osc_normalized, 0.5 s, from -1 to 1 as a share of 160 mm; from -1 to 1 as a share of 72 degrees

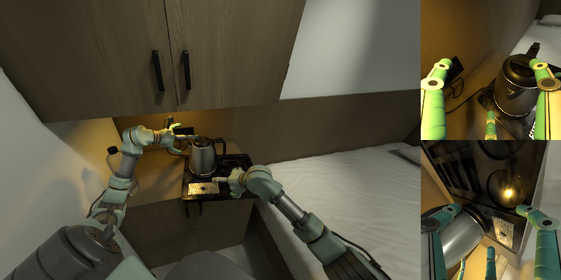R 521 221 75, 32 59 -74, -94 7 -34, 113, tips 0 -67 147, 51 29 148, -58 34 147. L 539 484 222, 88 -16 -44, 2 -93 38, 142, tips 0 82 147, 71 -41 147, -71 -41 147. Camera 101 51 608, 71 45 -55, 53 -85 0

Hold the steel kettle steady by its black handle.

[-0.102, -0.054, 0.001, 0.000, 0.000, 0.000, -0.84, 0.000, 0.000, 0.000, 0.040, 0.030, -0.021, 0.000, 0.000, 0.000, 0.000, -0.005, 0.000, 0.000, -0.001, -0.008, -1.00, 0.000, 0.000, 0.000, 0.000, 0.000, 0.000, 0.000, 0.000, 0.000]
